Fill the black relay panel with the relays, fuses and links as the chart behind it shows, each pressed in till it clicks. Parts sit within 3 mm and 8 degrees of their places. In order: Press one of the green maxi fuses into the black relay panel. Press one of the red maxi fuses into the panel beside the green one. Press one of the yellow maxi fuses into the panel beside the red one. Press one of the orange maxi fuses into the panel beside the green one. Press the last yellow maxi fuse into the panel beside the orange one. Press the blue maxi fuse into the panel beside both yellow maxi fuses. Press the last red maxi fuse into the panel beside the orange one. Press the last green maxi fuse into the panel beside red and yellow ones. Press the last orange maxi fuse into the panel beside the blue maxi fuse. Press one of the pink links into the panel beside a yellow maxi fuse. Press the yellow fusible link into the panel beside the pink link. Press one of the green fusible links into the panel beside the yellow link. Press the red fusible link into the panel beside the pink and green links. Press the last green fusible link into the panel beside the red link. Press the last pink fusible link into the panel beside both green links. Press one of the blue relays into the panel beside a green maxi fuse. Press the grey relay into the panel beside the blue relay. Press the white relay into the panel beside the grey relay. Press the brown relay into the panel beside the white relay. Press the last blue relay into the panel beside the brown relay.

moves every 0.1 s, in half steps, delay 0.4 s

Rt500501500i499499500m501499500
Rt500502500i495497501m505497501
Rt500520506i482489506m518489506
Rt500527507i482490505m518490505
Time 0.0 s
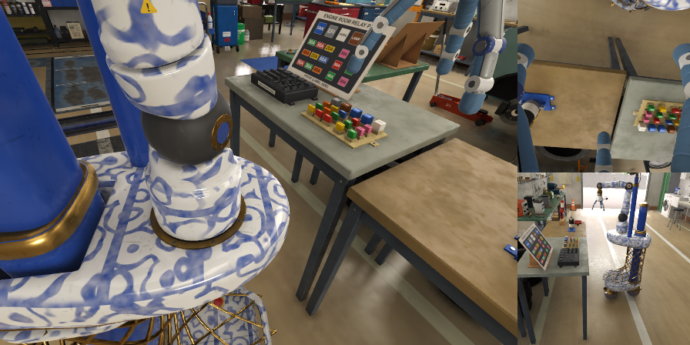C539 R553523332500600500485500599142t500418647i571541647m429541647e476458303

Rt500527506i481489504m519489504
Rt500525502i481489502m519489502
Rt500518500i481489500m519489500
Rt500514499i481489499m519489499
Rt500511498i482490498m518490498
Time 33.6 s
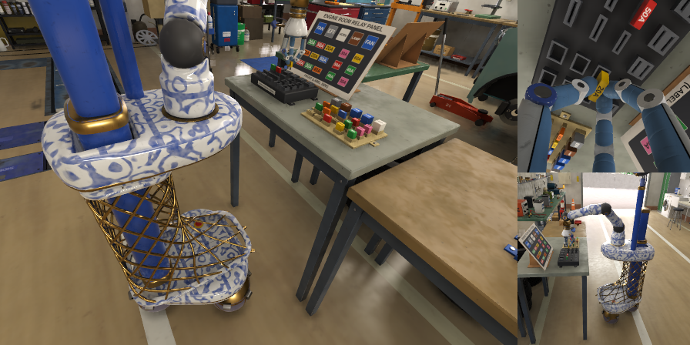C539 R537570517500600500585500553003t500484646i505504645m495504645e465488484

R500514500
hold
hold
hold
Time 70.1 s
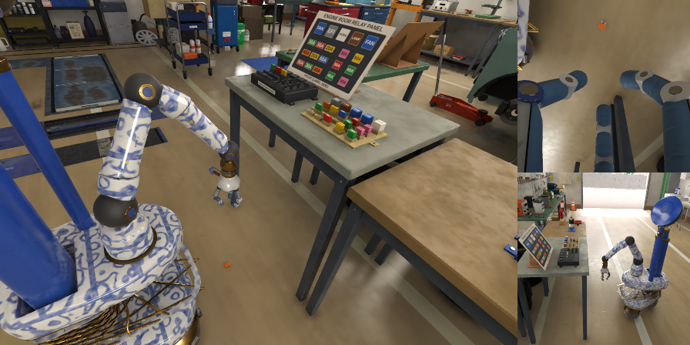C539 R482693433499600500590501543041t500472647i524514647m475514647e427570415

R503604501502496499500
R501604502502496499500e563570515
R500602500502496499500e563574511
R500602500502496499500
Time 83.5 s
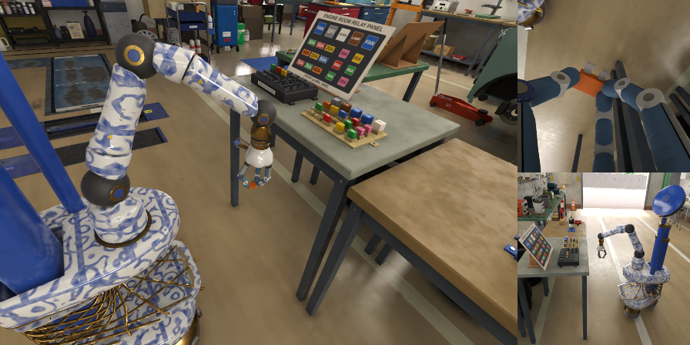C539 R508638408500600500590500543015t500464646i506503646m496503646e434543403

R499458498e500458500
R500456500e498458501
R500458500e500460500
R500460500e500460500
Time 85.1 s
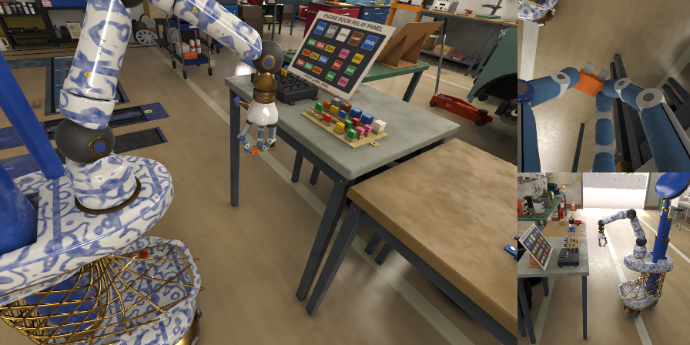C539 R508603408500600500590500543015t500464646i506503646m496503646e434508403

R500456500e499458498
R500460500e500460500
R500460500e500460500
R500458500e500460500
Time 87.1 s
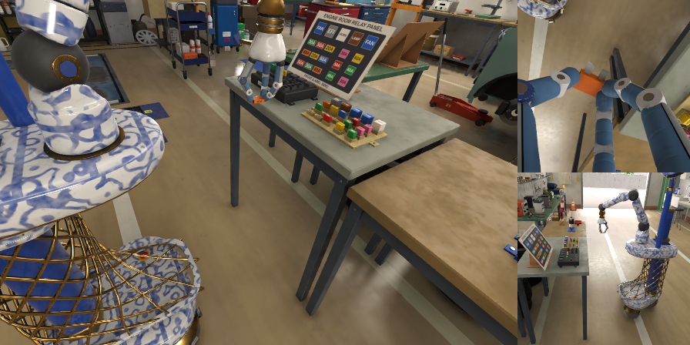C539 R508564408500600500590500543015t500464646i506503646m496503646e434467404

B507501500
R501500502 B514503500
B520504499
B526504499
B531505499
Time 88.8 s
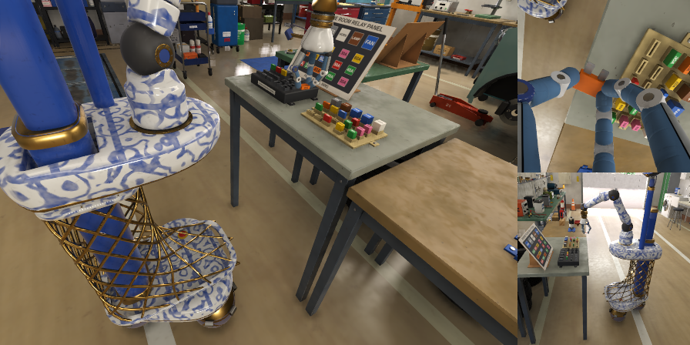C539 R544564438500600500591500542015t500464646i506503646m496503646e469467433

B517503500
B510502500
hold
hold
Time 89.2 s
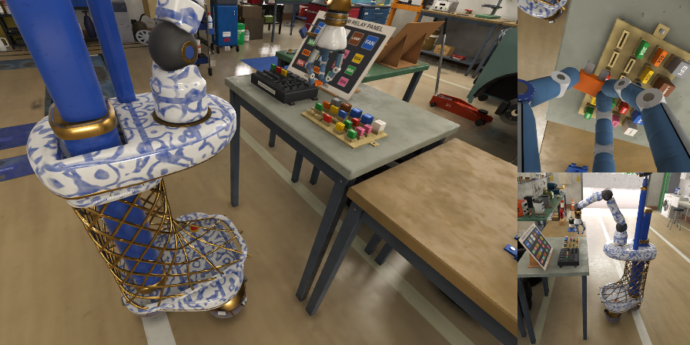C539 R555564447499600500591501542015t500464646i506503646m496503646e481467442

hold
hold
hold
R501500502
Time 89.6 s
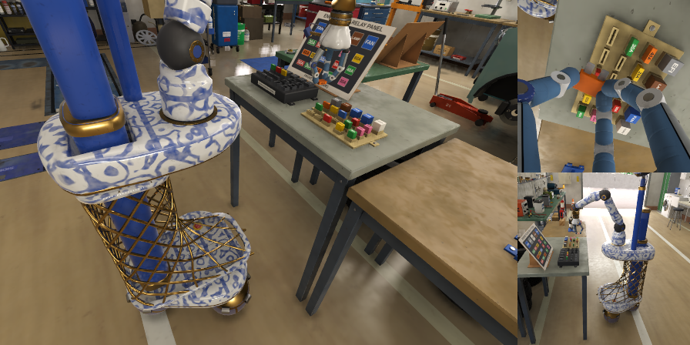C539 R558564449500600500591500541015t500464646i506503646m496503646e484467445

R508500509
R517500515500498500500
R527500524500496500500
R536500534500496500500
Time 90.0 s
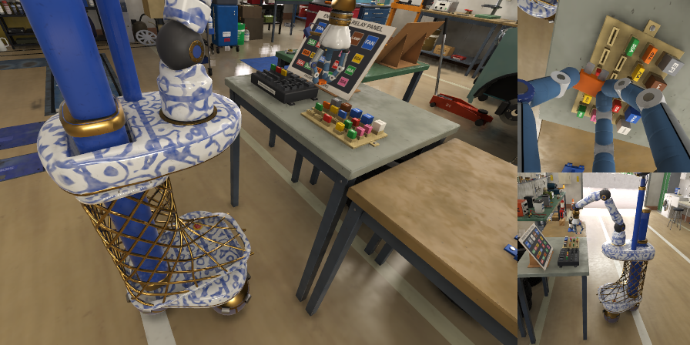C539 R558564449500600500591500542015t500464646i506503646m496503646e484467445

R549500547500494500500
R559500557501492497500
R566502560501492497500
R563506560502494499500
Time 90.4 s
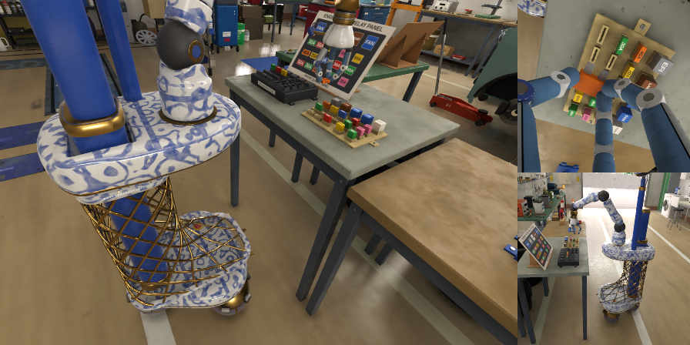C539 R561564452499600500590501543015t500464646i506503646m496503646e487469448

R555528553502494499500
R545550542501492497500
R529556527501494497500
R513554513501494497500e515528517
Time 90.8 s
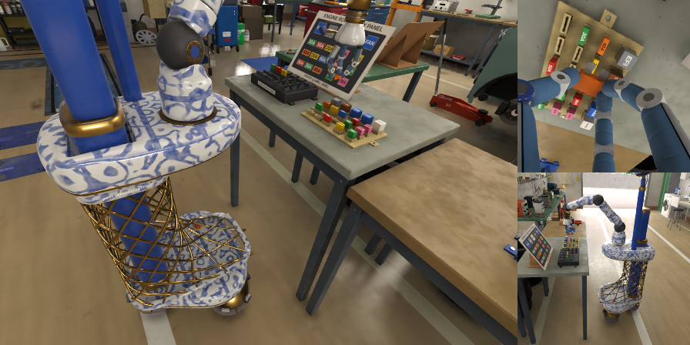C539 R573564464500600499588501548015t500464646i506503646m496503646e496478454

R504544502e506518513
R500534500
R500518500
hold
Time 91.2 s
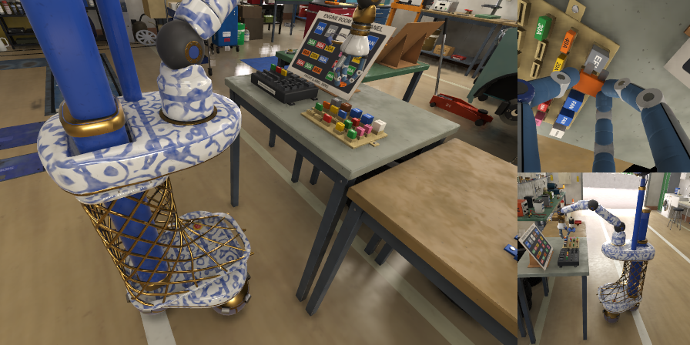C539 R583574474500600499585501552015t500464646i506503646m496503646e506489459

hold
R500508500
R498516501501500502500
R498520501
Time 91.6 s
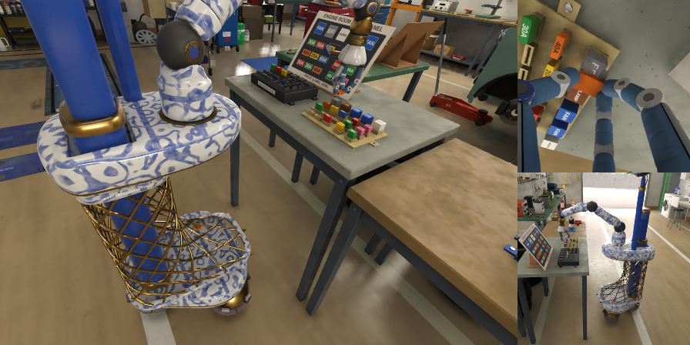C539 R583580474501600499585500553015t500464646i506503646m496503646e507492461

R498518501
R498514501
R498510501498500501500
R500506500
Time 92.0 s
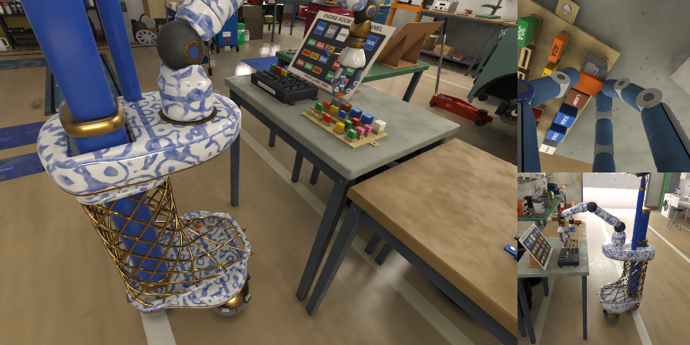C539 R583582474500600500585500553015t500464646i506503646m496503646e508493461

R500504500
hold
hold
hold
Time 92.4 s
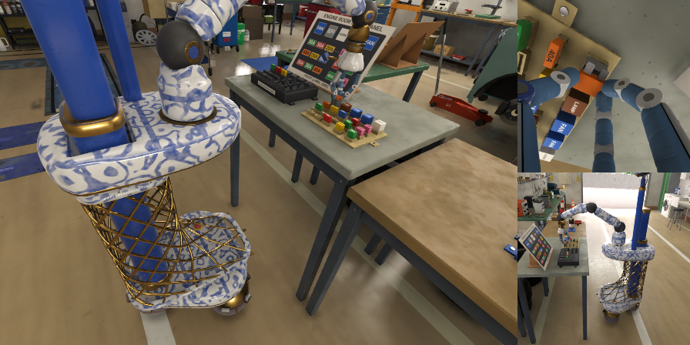C539 R583585474499600499585501553015t500464646i506503646m496503646e508494461

Rt500523492i472485477m527484477
Rt500516495i479488485m520488485
Rt500511497i484491490m515491490
Rt500508498i487493492m512493492
Rt500507499i489494494m510494494
Rt500505499i491495495m508495495
Rt500497500i500501500m499500500
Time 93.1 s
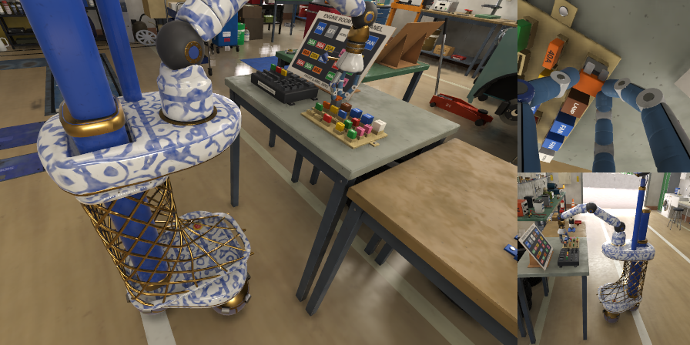C539 R583586474499600499585501553016t500464646i506503646m496503646e509494461

hold
Rt500497500i500501500m499501500
Rt500498500i501501500m499501500
Rt500498500
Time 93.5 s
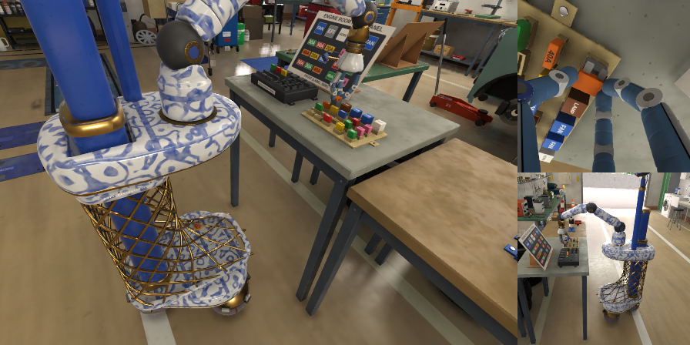C539 R583586474500600499585501553018t500462647i507503647m495503646e509494461

Rt500497500i501501500m499501500
Rt500497500
Rt500497500i501501500
Rt500497500m499501500
hold
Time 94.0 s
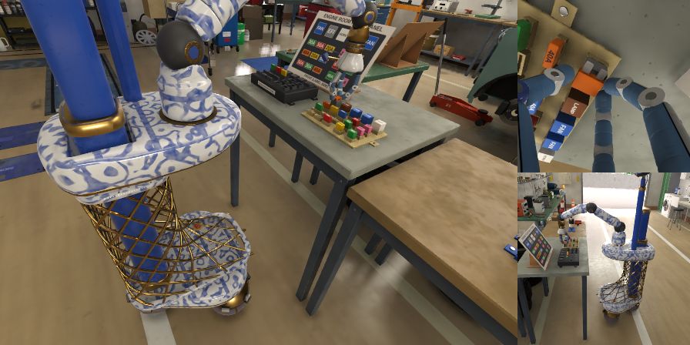C539 R583586474499600499585501553024t500458646i508504647m493504647e509494461

Ri501501500
Rm499501500
hold
R500498500m498501500
R500490500i500500499
R500482500503500501500
R501484497511500507500
R504490495523500514500
R506494494529500517500
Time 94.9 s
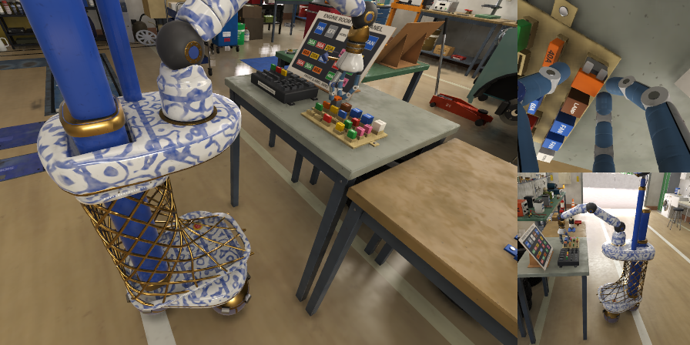C539 R583586475499600499585501553030t500453646i510506647m491506647e509494461

R504494495529502517500
R502494496529502517500
R504496495531500519500
R506498494532500518500
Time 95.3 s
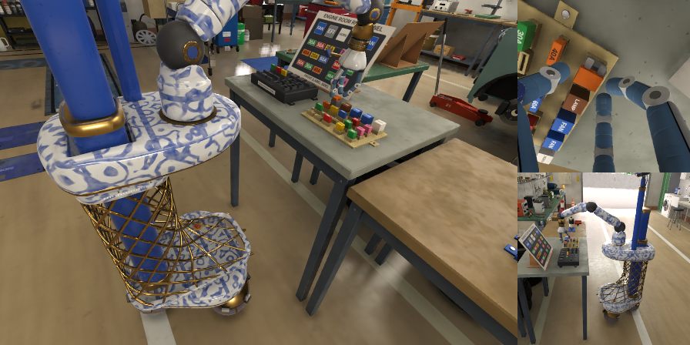C539 R583583474494600507585501553031t500453646i510506646m490506647e511493457

R507500493532502518500
R506502494533502519500
R507502493533502519500
R506502491532502518500
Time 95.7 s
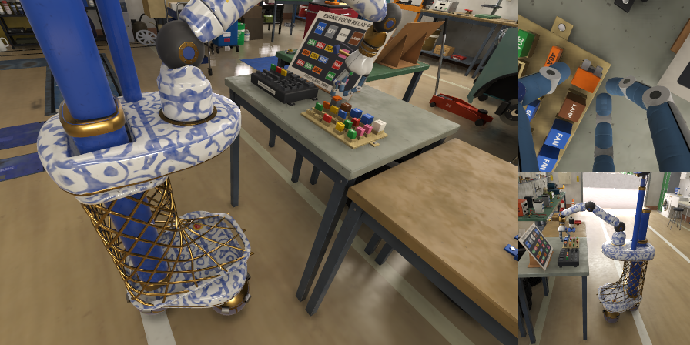C539 R583582474481594528585501553031t500453646i510506646m490506647e519495448

R505502492529502517500
R504502495519500512500
R502500499
hold
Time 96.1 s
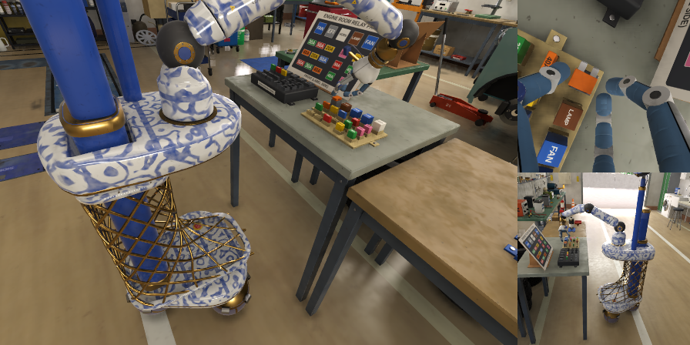C539 R584582473470582549585500552031t500453646i510506646m490506647e527502438

hold
R499508498
R499516498500502500500
R501518497e501508506
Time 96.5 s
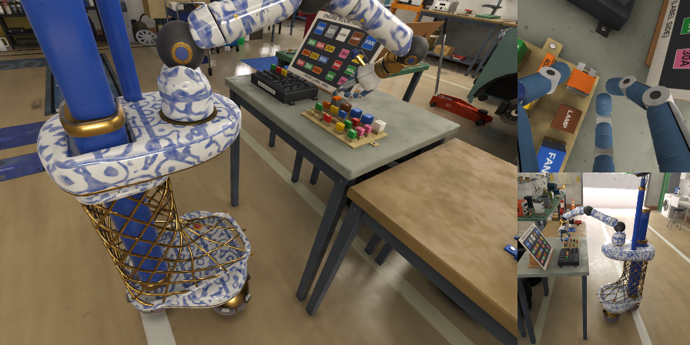C539 R585582472463571560585501552031t500453646i510506646m490506647e532509432

R501516497
R499514498
R499512498
R500510500
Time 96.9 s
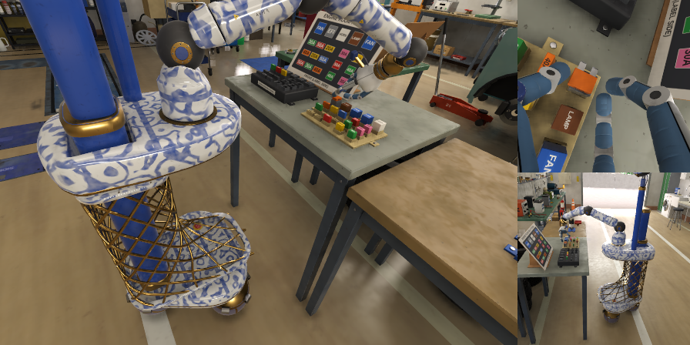C539 R585583472463571560586500551031t500453646i510506646m490506647e532509432

R500506500
hold
hold
R500500500
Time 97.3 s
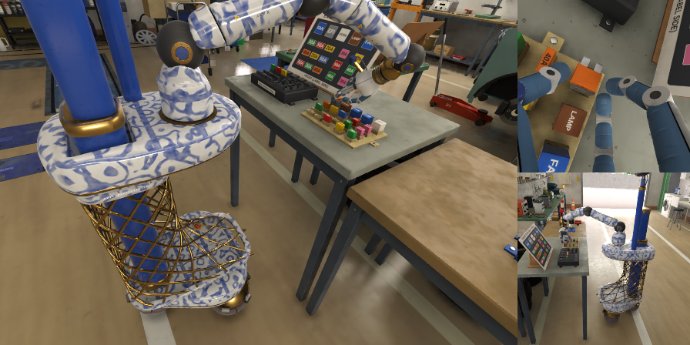C539 R585586472464571560586500551031t500453646i510506646m490506647e533511432

hold
Rt500502500i498499500m503498499
Rt500505500i496498500m505497499
Rm505497500
R500500500t500505500i496498500m504498500
Rt500505500i496498500m504498500
Rt500505500
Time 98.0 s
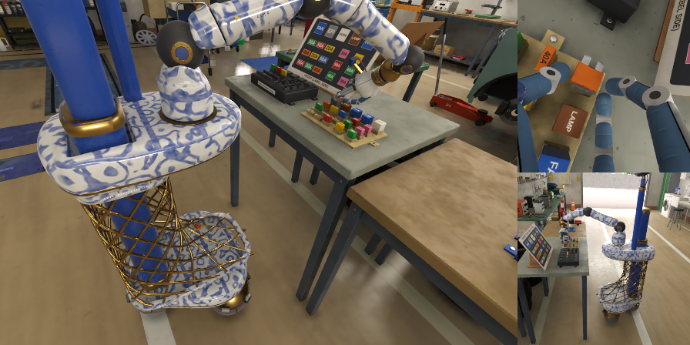C539 R585587472464571560586500551029t500454646i509505646m491505647e533511432

Rt500505500
Rt500510498i486492491m514492491
Rt500521494i474485479m526485479
Rt500529488i466481466m534480466
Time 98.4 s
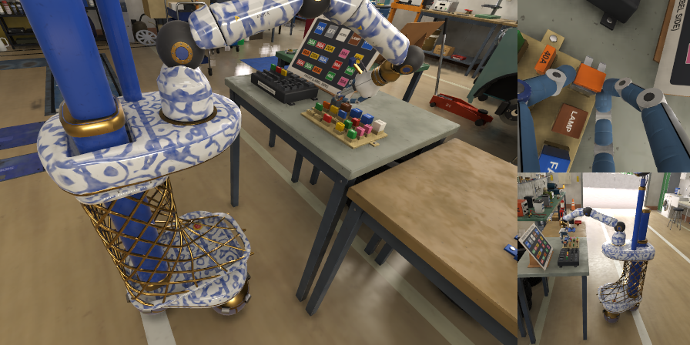C539 R585587472464571560586500551021t500460647i507504648m494503648e533511432

Ri467482468m533482468
Rt500530488i466482468m534481468
hold
Re502496485
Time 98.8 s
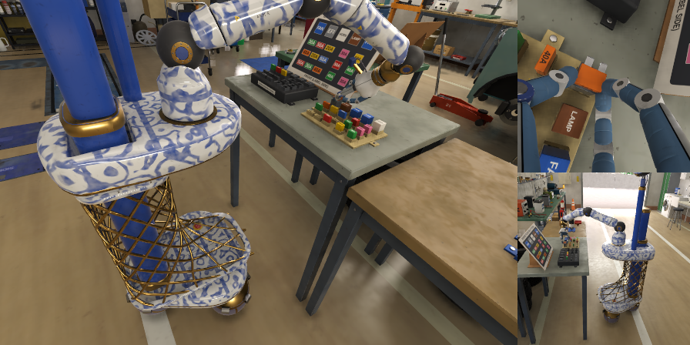C539 R585587472464571560586500551017t500462647i505502647m495502647e533511432

R498500501e503492467
Re505492459
Re505496459
Re506500461
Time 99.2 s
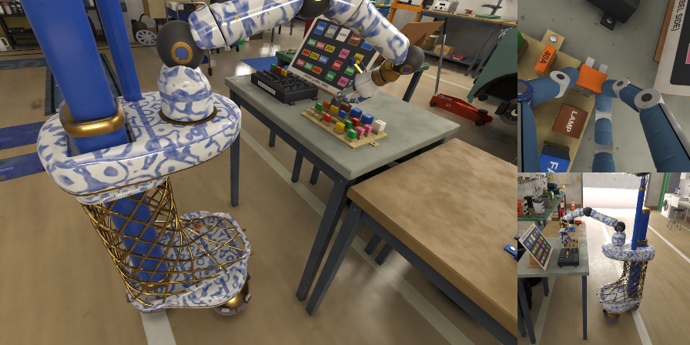C539 R585587472464571560586501551015t500463646i505502646m495502646e533511432

R500498500e504502462
R500494500e503500467
R500490500e502498480
R500486500e499496491
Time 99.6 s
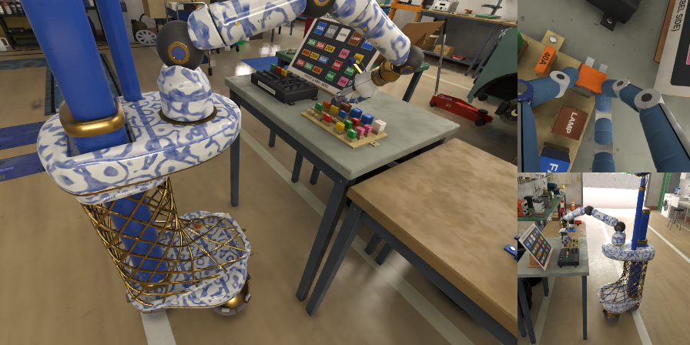C539 R585588472464571560586501551015t500463646i505502646m495502647e534510425

R500480500
R500472500
R500464500500498500500
R498468497499494494500
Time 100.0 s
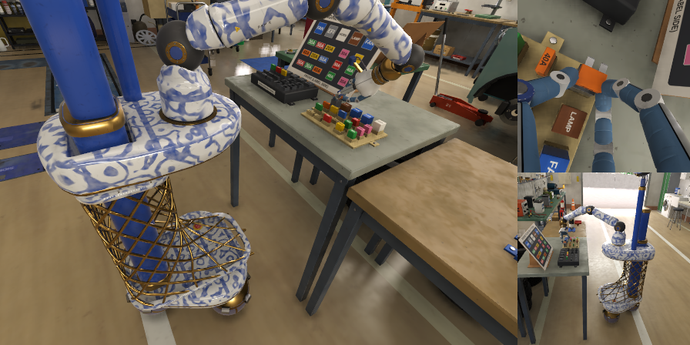C539 R585586472464571560586501551015t500463646i505502646m495502647e534510418

R493480493497486483500
R489488490494482475500
R489490490493480474500
R491490489493480474500
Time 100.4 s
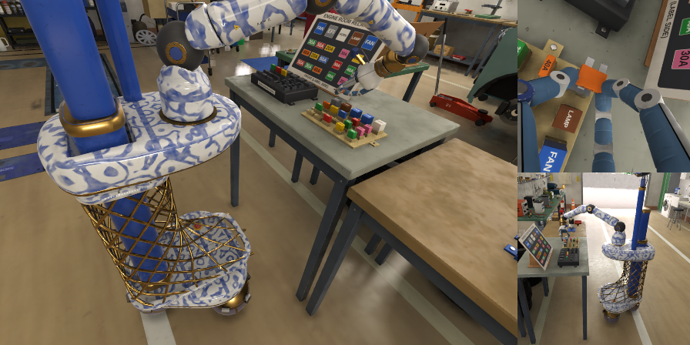C539 R585580472464571560585500552015t500463646i505502646m495502647e533507418

R491492489493480474500
R490494488493480474500
R487494487492480472500
R487496487492480472500
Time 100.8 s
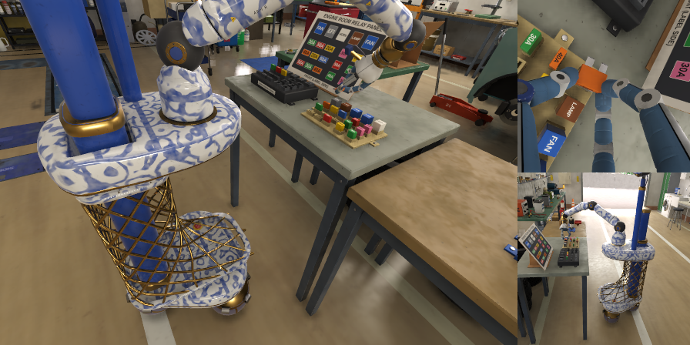C539 R583577470470580553577488563015t500463646i505502646m495502647e529499418

R487498487492480472500
R489498486493480474500
R489498486493480474500
R487498487492480472500
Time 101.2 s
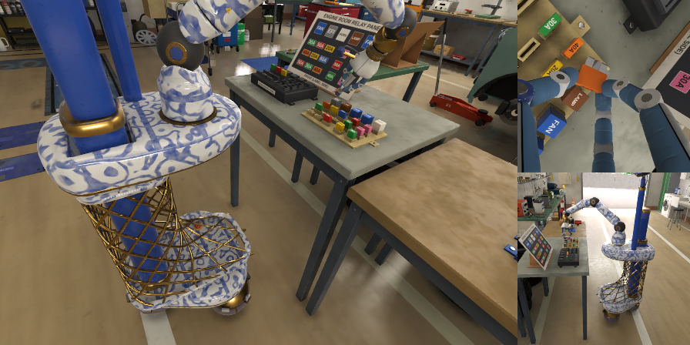C539 R581577467480587545563476574015t500463646i505502646m495502647e523490418

R487498487492480472500
R488496484493480474500
R488498484493480474500
R487500487493480474500
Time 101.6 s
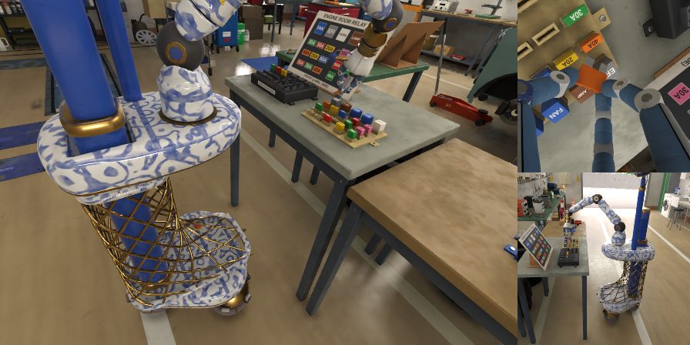C539 R579577463492592538545469584015t500463646i505502646m495502647e516482418

R487500487493480474500
R488500484493480474500
R488500484492480472500
R487500487492480472500
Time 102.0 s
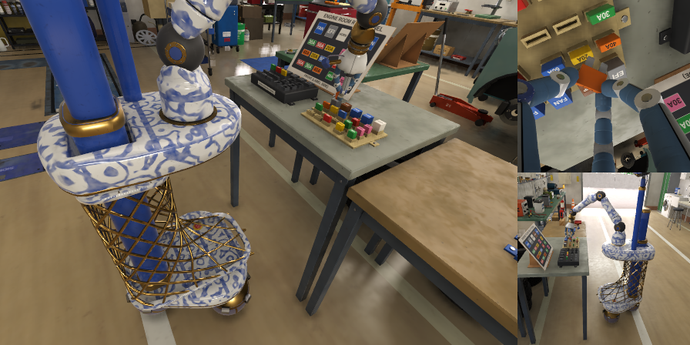C539 R577576460506594533524466591015t500463646i505502646m495502647e508475417

R487500487493480474500
R486500485493480474500
R488500484493480474500
R488500484493482474500
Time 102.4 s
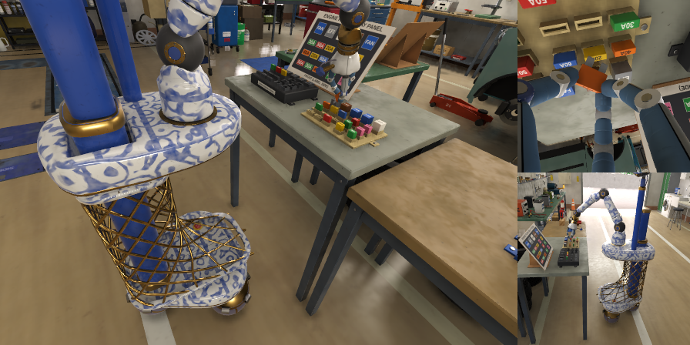C539 R575576457521593531503468595015t500463646i505502646m495502647e501470415

R489502486493482474500
R489504486492480472500
R489508486494478471500
R490508488495478473500
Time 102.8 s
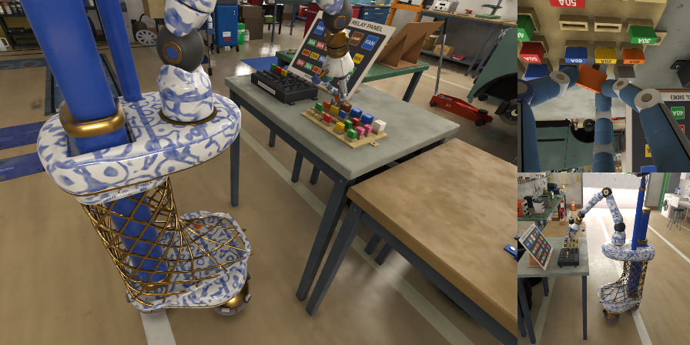C539 R573576454533589530485474595015t500463646i505502646m495502647e495466412

R490508488495480473500
R493506493496484479500
hold
hold
